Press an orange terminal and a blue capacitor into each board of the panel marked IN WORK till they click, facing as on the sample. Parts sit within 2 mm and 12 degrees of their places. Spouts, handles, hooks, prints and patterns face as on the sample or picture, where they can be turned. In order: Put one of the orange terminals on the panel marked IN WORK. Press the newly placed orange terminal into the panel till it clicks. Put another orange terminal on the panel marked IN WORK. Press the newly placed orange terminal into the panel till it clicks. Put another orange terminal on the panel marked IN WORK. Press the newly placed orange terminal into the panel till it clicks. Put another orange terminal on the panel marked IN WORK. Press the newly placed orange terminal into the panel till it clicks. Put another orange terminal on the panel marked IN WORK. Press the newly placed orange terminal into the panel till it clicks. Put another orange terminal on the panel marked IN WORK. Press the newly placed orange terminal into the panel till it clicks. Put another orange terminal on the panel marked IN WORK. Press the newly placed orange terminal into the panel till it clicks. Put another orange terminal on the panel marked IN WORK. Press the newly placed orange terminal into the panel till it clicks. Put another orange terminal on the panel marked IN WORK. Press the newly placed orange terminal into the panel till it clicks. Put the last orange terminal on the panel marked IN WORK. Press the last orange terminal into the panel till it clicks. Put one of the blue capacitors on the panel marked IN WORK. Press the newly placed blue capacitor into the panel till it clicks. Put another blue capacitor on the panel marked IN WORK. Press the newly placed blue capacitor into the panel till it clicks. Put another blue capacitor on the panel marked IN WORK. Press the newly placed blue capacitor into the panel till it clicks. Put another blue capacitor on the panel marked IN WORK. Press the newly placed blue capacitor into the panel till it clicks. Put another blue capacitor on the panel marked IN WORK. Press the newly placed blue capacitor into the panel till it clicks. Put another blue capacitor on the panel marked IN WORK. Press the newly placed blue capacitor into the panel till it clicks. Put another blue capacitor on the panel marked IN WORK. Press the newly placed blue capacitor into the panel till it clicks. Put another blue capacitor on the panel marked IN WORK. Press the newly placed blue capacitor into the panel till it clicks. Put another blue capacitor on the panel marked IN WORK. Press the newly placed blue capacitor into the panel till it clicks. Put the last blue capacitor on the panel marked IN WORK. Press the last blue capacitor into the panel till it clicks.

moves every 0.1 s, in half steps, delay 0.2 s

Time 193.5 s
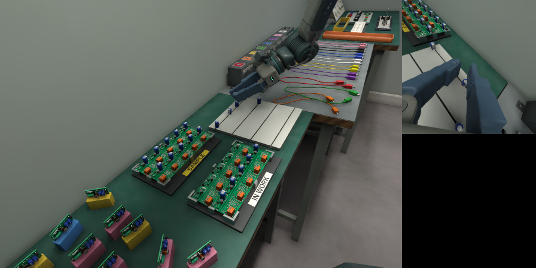C536 R519591433415552498495497600018e592474395

hold
hold
hold
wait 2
R498496494
hold
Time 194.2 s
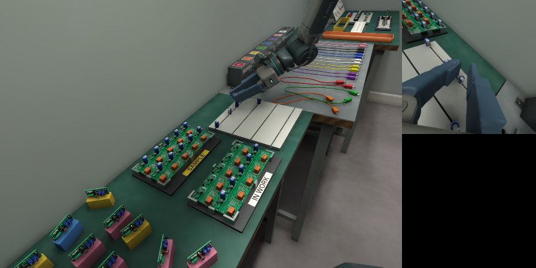C536 R519593434414551499496496600018e592475395

hold
hold
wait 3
R500510497500496500500
R500522497500494500500
R499524496
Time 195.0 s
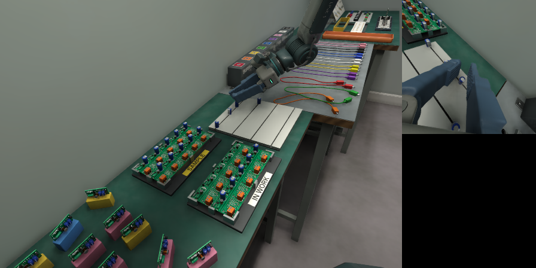C536 R519593433414552498495496600018e592475395

R501514492500498500500
R500504493
hold
R500498497
R500496497500500500482
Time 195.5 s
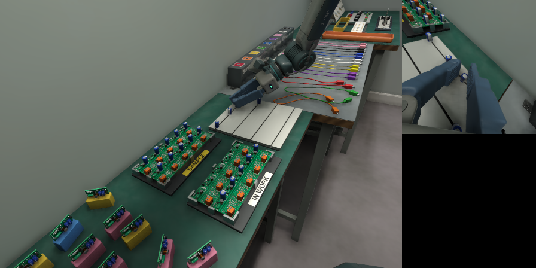C536 R519597433414551496493497600018e591479396

hold
hold
R500498497
hold
hold
R500496497
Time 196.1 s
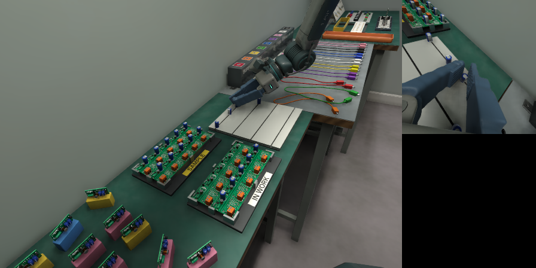C536 R519597433414551496493497600011e591479396

R500482497
R500466497
R500454490
R498454477
R493464450500502500500
R489476421500504500500
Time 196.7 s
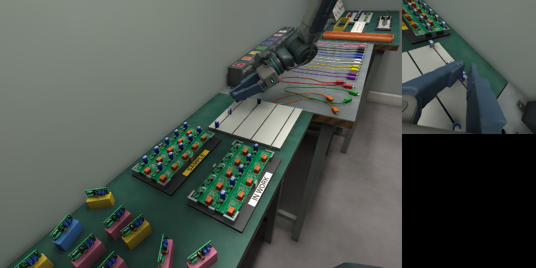C536 R519589431414551496493497600011e592471394

R488488400500504500500
R488494392500504500500
R488496390
R487496388498502501500
R485496389498504501500
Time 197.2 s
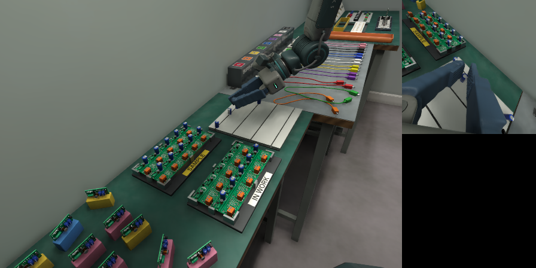C536 R516587407415552500498496600011e583462386

R486500391500504500500
R488504397500504500500
R489510408
R492516436498502501500
R497518465
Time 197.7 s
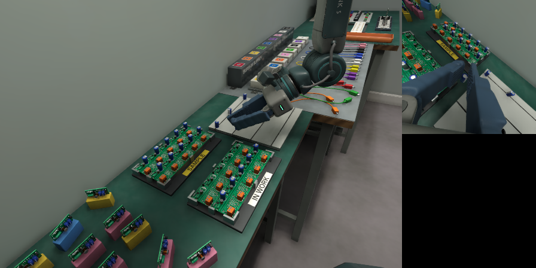C536 R511588379415552504502496600011e569460375

R500514487
R502510496
hold
hold
R500498500
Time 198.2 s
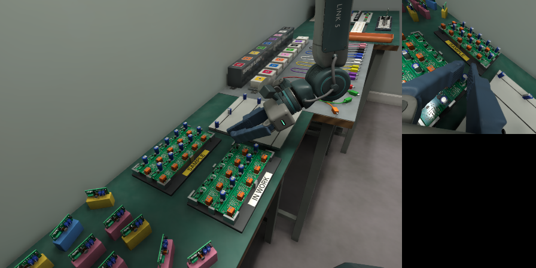C536 R511592376414551504503497600011e565464374

hold
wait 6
R503498500
hold
hold
hold
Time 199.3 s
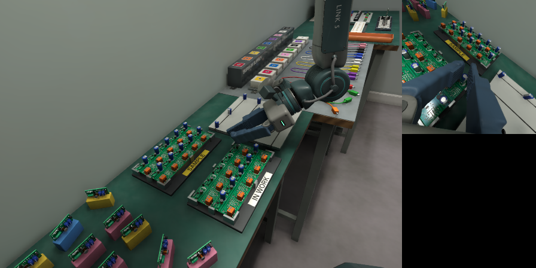C536 R511592376414552504503497600011e566464374

R502504499500502500500
R500510500500504500500
R500514500
R500514497
R500516497502500499500
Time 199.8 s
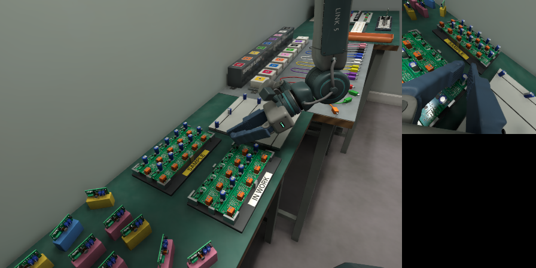C536 R511593377414551505504497600011e565466374

hold
hold
R502502496
R502490496
R501488494
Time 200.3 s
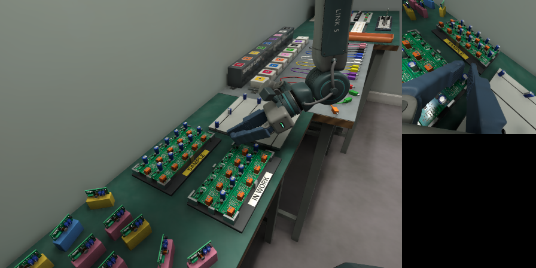C536 R511593377414551506505497600011e565466374

hold
hold
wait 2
R504496502504502499500
R507498502509502498500
R507502500509502498500
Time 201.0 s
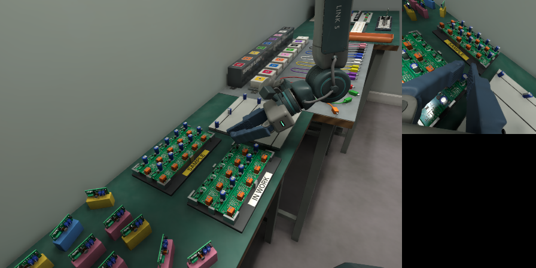C536 R511592376415552506505496600011e565464373

R503508498
R500510497
R500510500
R502506499
hold
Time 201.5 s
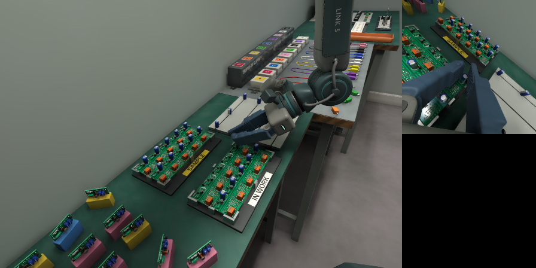C536 R512594377415552509506492599011e564466373

hold
R502496499
R502492499
R502490499500498500500
R502494499500494500500
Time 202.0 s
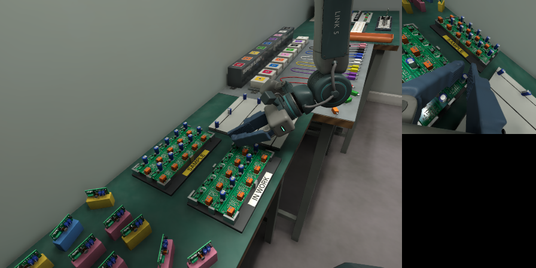C536 R512594377415552509506492599011e564466373

R501502502
R501508502
R500506497
hold
R500502497500500500500
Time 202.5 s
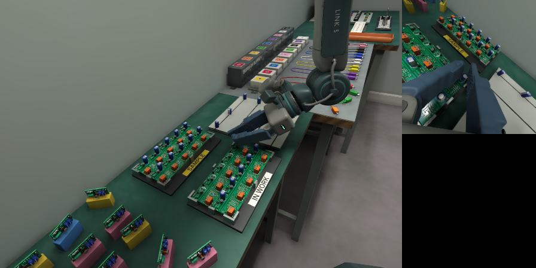C536 R512594377415552507503491600011e565467374

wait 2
R500498497
R500492497
R500492497500502500500
R500494500500504500500
R500502500
R500508500
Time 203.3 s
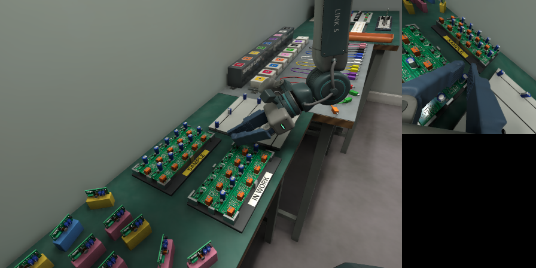C536 R512594377415552508505492600011e564466373

hold
R502504499
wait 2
R502500499
R502498499500500500510
R502496499500500500504
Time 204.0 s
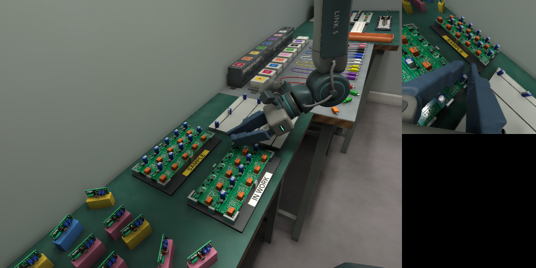C536 R511594377415552508505492600011e564467373

hold
hold
hold
R502498499
hold
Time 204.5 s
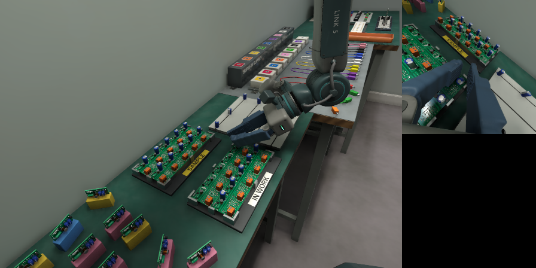C536 R511594377415552508505492600015e564466373

R503498500
R501496502
R501486502
R502476499
R507476492
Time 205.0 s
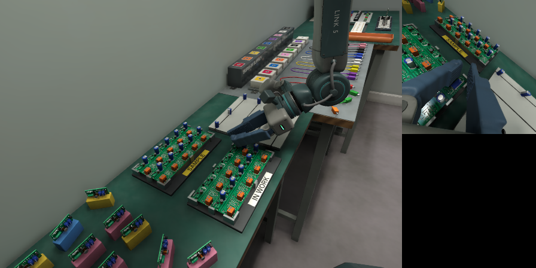C536 R511593378415552508505492600015e564466373

R512484486
R517492483
R517498483
R510508487
R504516495
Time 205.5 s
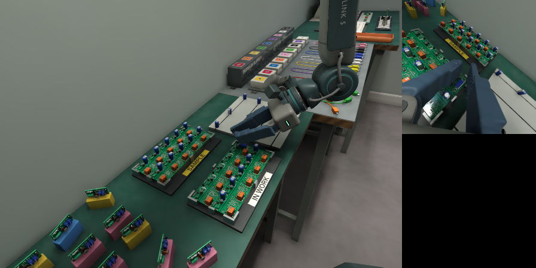C536 R515591374415552509505492600015e565463373

R499522498
R499522498
R500512497
R502504499
R503492498
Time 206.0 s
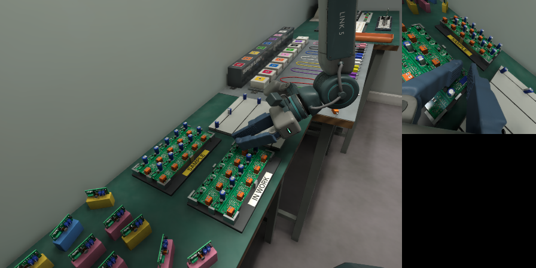C536 R514594374415552508505492600015e564467374

R504480499
R504478499
R503488498
hold
hold
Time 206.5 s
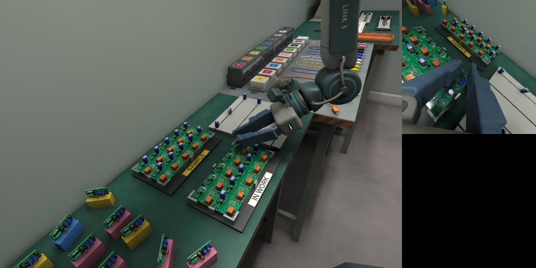C536 R515592374415552509505492600015e565464373

R500482500501500502503
R502466499
R502464499502498499500
R503470498503494498500
R503480498508488494500
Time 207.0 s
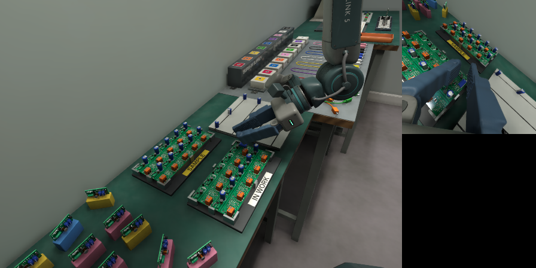C536 R515587374415552509505491600018e566459372

R503486498512480493500
R502492496516474491500
R505496496517472490500
R505498496518470491500
R505498496517470493500
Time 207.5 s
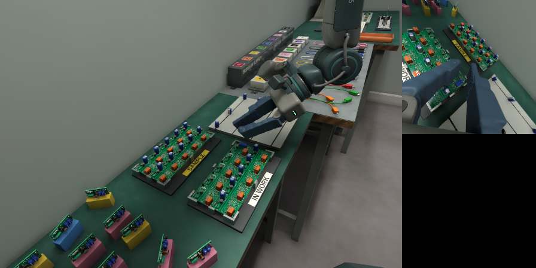C536 R515584373418558500486480597018e569453371

R505500496517468493500
R504500495517468493500
R505498494516468495500
R505498496516470495500
R505500496518470497500
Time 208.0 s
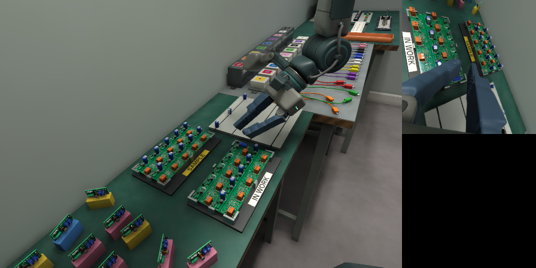C536 R516585372424564487458468585018e572450372

R505498496516468498500
R505498496516468498500
R505498496516468498500
R504498495516468498500
R505498496517468500500
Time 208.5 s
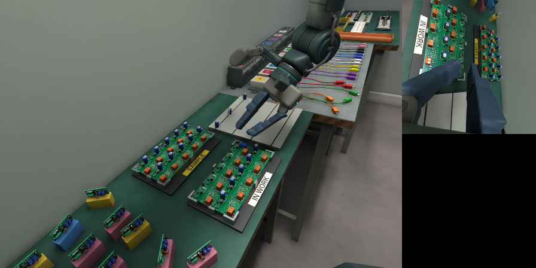C536 R517585371432569475433457561018e574448372

R505498496516468501500
R505500496516468501500
R505498496516466501500
R505498496516466501500
R505498496516468501500
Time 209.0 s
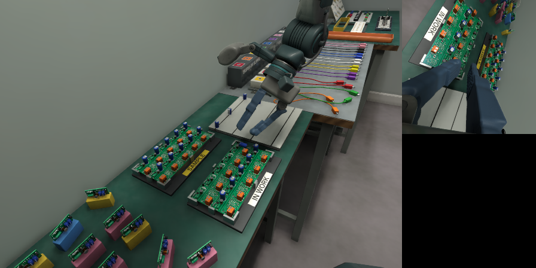C536 R518585371440573468420450534018e574447371

R503498498517468503500
R505498496517466503500
R505500496516466501500
R505500496516466501500
R505498496516466501500
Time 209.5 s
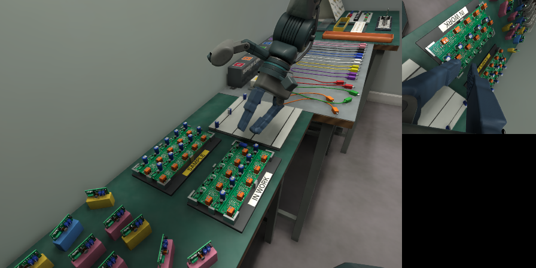C536 R519585370450578462415447501018e573446370

R503498498516466501500
R503498498516466501500
R505498496514466502500
R506498498514464502500
R506498498514464502500
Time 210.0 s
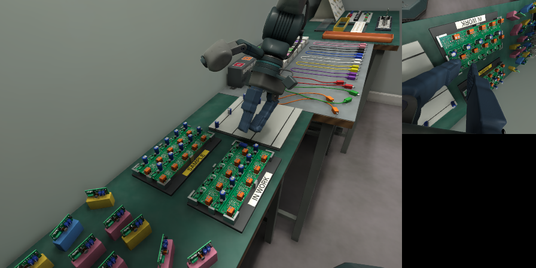C536 R520586369463584460422449465018e571445367

R503498498514464502500
R503498498513464500500
R504500499510464500500
R506506498510466500500
R506514498508470501500
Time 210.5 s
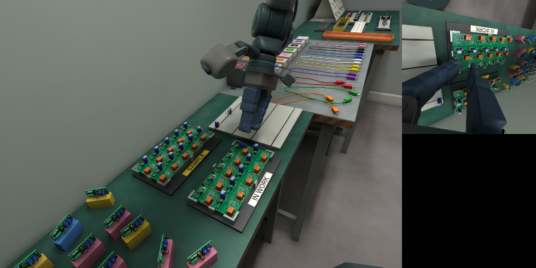C536 R521586369476588460439454436018e569445365

R505520496506480501500
R503522498503488500500
R502518499
R502514499
hold
